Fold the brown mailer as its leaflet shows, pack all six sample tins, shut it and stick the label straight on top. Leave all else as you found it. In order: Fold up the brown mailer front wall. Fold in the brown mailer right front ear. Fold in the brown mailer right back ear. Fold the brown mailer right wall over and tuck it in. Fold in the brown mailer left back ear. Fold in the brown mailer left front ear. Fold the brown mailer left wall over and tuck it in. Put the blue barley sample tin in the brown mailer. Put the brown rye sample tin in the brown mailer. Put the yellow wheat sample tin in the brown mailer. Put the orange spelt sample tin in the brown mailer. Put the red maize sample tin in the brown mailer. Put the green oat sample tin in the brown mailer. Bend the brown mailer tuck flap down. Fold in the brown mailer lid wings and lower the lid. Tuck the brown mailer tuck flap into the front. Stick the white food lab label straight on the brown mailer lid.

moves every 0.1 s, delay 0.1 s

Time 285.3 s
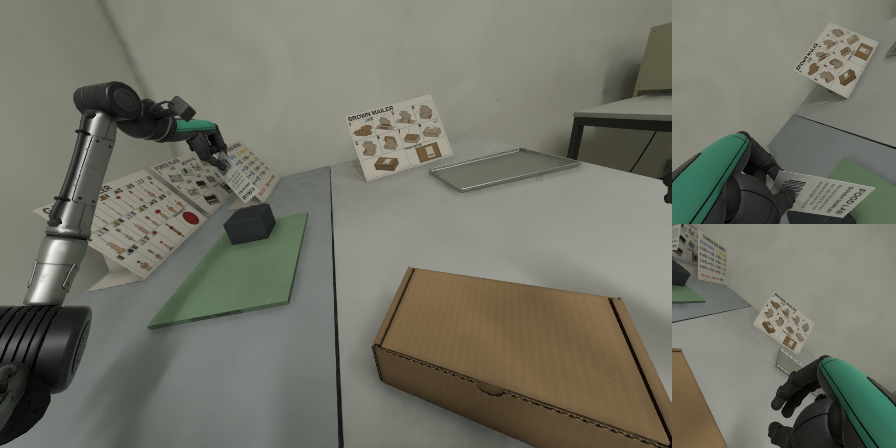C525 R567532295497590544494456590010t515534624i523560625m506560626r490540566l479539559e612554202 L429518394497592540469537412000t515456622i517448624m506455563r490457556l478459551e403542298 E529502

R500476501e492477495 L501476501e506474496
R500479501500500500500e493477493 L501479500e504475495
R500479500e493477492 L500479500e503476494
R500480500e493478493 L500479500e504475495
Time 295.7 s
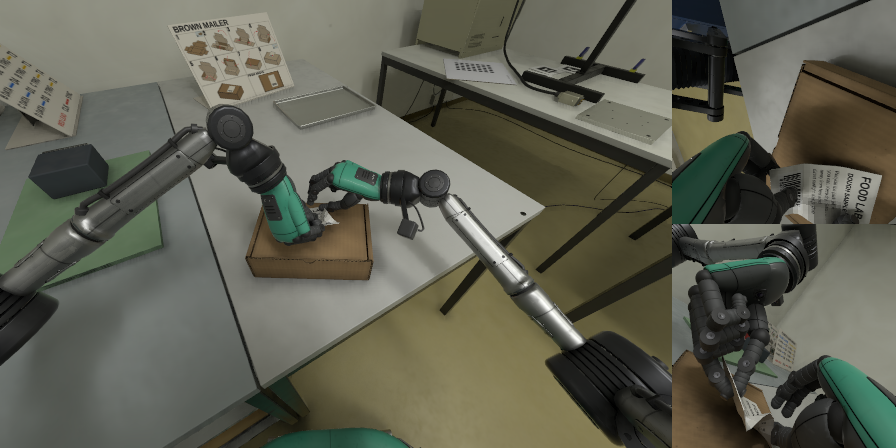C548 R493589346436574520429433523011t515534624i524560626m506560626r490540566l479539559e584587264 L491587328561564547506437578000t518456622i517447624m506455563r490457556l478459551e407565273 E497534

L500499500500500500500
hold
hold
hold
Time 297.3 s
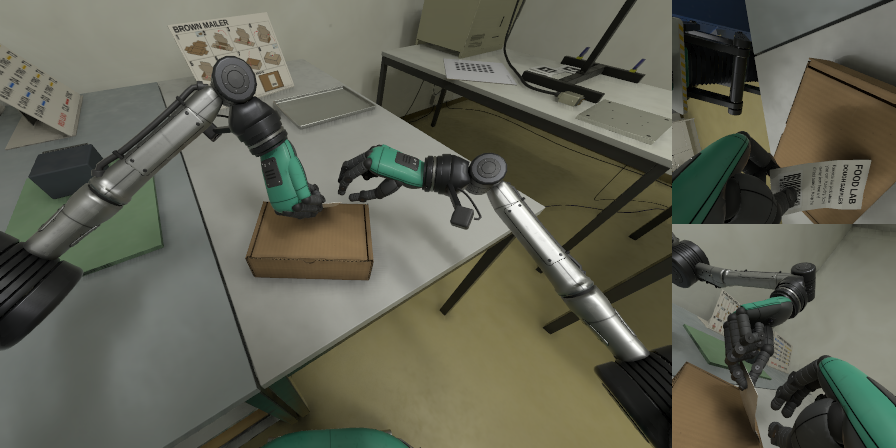C548 R509578342436574520429433523011t515534624i524559625m506560626r490540566l479539559e595584260 L491578334560571537506450586000t517456622i517447624m506455563r490457556l478459551e415558281 E497534

L501488503
L500495501500500500500
hold
Lt502470482i508537474
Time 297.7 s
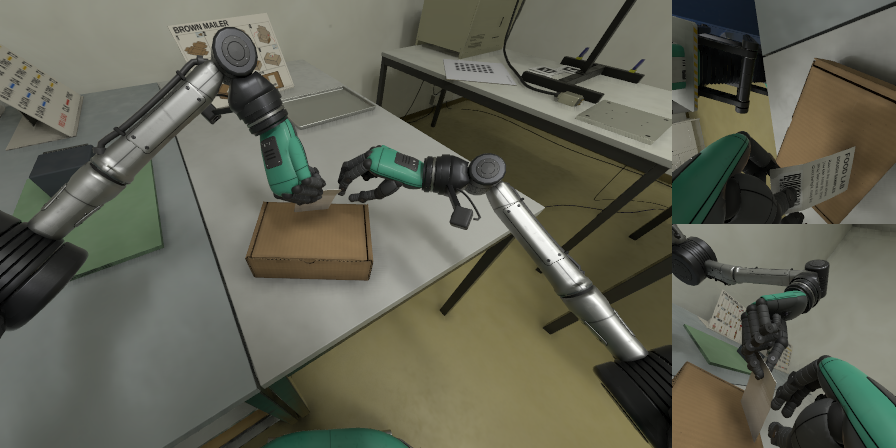C548 R509578342436574520429433522011t515534624i524559625m506560626r490540566l479539559e594584260 L491573336559572535506452588000t517456622i517447624m506455563r490457556l478459551e417555283 E497534

hold
L499499500501504498500
L499499501503508497500
L499499501503510496500
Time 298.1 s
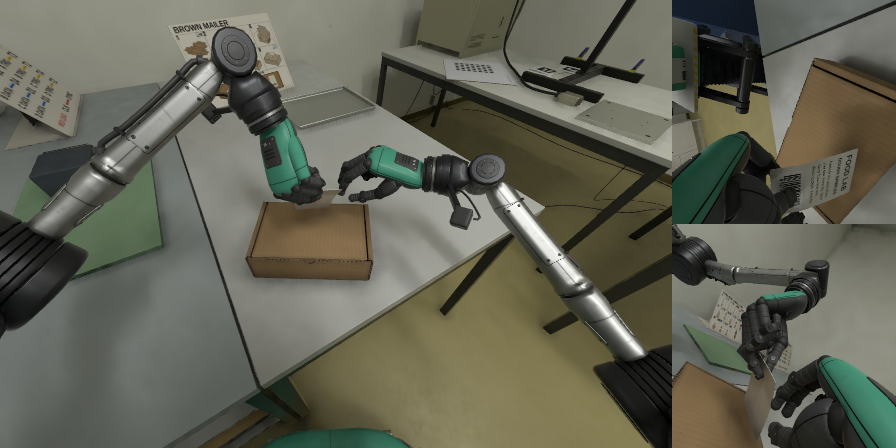C548 R509578342436574520429433522011t515534624i524559625m506560626r490540566l479539559e594584260 L491573336561571535507452587000t517456622i517447624m506455563r490457556l478459551e417555283 E497534

L499498500503510496500
L499498500503510496500
L499498501504510496500
L499499501504510496500
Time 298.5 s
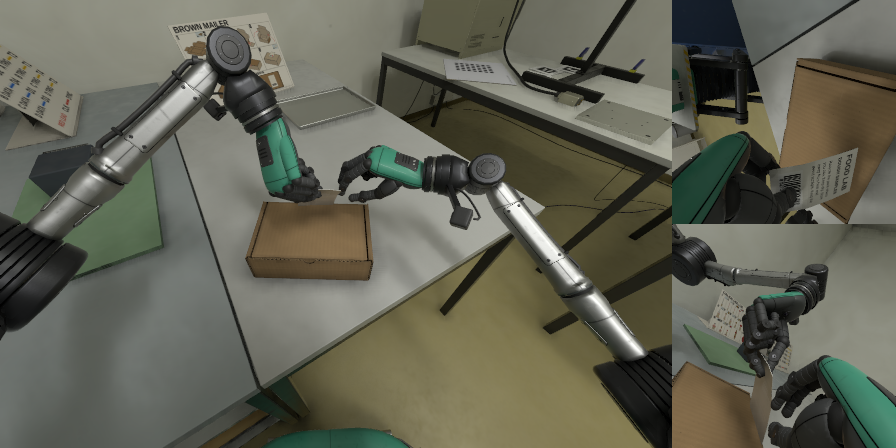C548 R509578342436574520429433522010t515534624i524559625m506560626r490540566l479539559e594584260 L491572336569566528517447583000t517456622i517447624m506455563r490457556l478459551e417556283 E497534

L499500501503509497500
L500503500502506498500
L501506500501504499500
Ri500502501 L500508500
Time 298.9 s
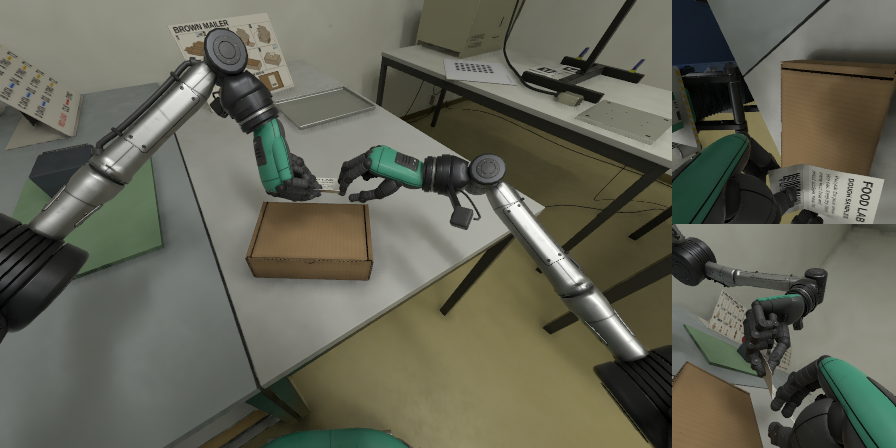C548 R509578342436574520429433522010t515534624i524558625m506560626r490540566l479539559e594584260 L491573336575562522524442578000t517456622i517447624m506455563r490457556l478459551e417556283 E497534

L500506500
Ri500503501 L500505500
L500505499
L500507495504500500500
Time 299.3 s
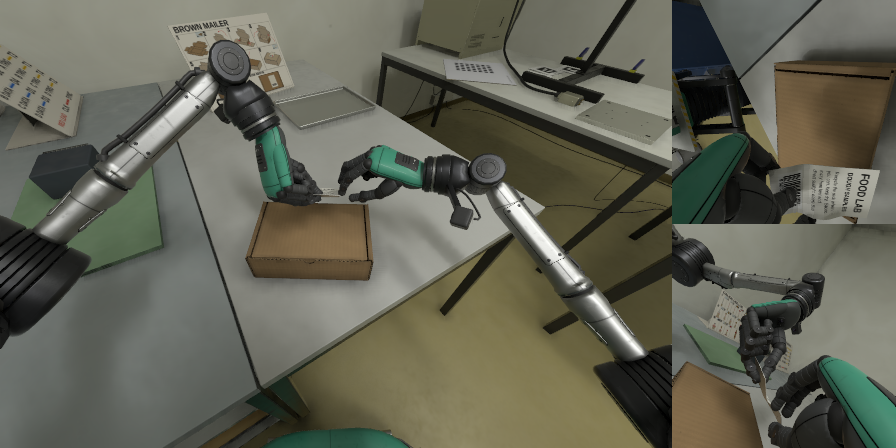C548 R509578342436574520429433522010t515534624i523559626m506560626r490540566l479539559e594584260 L491575336576562521526442577000t517456622i517447624m506455563r490457556l478459551e417557282 E497534

L500508491507500500500
Ri500499500 L499509488508500500500
L499509488508500499500
L500509489509500499500t501470482i508537473
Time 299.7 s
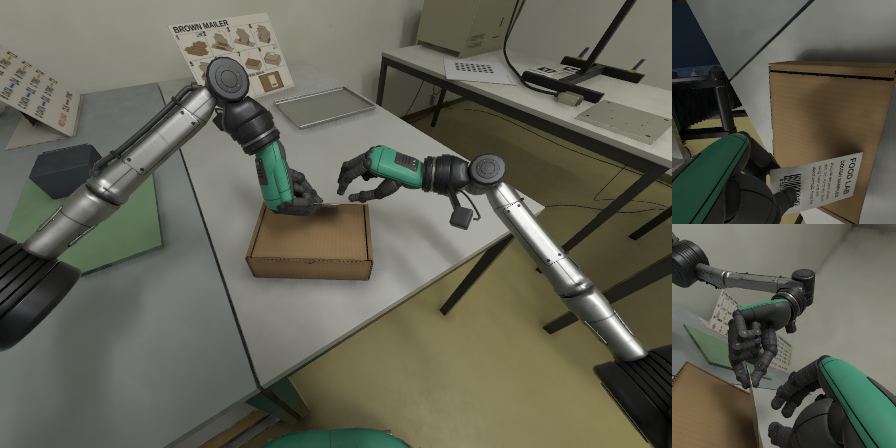C548 R509578342436574520429433522011t515534624i523560626m506560626r490540566l479539559e594584260 L491579334576560526526436573000t517456622i517447624m506455563r490457556l478459551e413560279 E497534

L500510490509500499500
L500511490508500500500
L500512491508500500500
L500512492508500500500
